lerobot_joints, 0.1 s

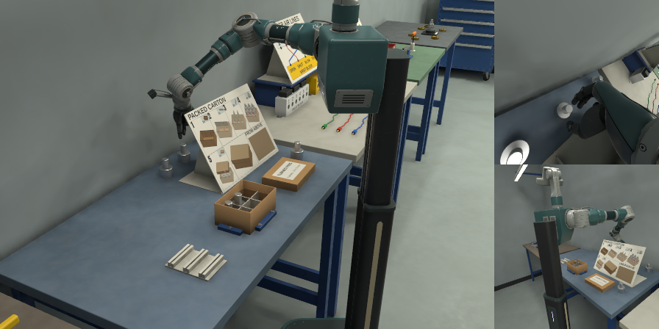R joints 91 44 -125 79 -108 76 -47, 574 -346 125, 0 11 -99, 1 -99 -11, 35, tips 15 22 125, 24 72 126, 6 72 125, -9 40 66, -21 39 59. Torso joints 889. Base. Camera 341 1501 878, -1 -90 -43, -100 1 0
{"j1.pos": 91.4, "j2.pos": 44.1, "j3.pos": -124.7, "j4.pos": 79.3, "j5.pos": -108.4, "j6.pos": 75.8, "j7.pos": -47.3, "grip.pos": 37, "thumb_x.pos": 15.2, "thumb_y.pos": 21.9, "thumb_z.pos": 124.5, "index_x.pos": 23.9, "index_y.pos": 72.0, "index_z.pos": 125.6, "middle_x.pos": 5.9, "middle_y.pos": 71.9, "middle_z.pos": 125.4, "ring_x.pos": -9.4, "ring_y.pos": 39.8, "ring_z.pos": 65.5, "little_x.pos": -21.2, "little_y.pos": 39.1, "little_z.pos": 59.4, "t1.pos": 888.8, "forward.pos": 0.0, "left.pos": 0.0, "turn_left.pos": 0.0}

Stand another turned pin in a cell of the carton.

{"j1.pos": 88.4, "j2.pos": 42.8, "j3.pos": -125.1, "j4.pos": 75.3, "j5.pos": -108.3, "j6.pos": 76.1, "j7.pos": -44.0, "grip.pos": 37, "thumb_x.pos": 15.4, "thumb_y.pos": 21.7, "thumb_z.pos": 124.6, "index_x.pos": 23.9, "index_y.pos": 72.1, "index_z.pos": 125.5, "middle_x.pos": 5.9, "middle_y.pos": 72.0, "middle_z.pos": 125.3, "ring_x.pos": -9.4, "ring_y.pos": 39.8, "ring_z.pos": 65.6, "little_x.pos": -21.1, "little_y.pos": 39.1, "little_z.pos": 59.5, "t1.pos": 888.8, "forward.pos": 0.1, "left.pos": -0.1, "turn_left.pos": 0.0}
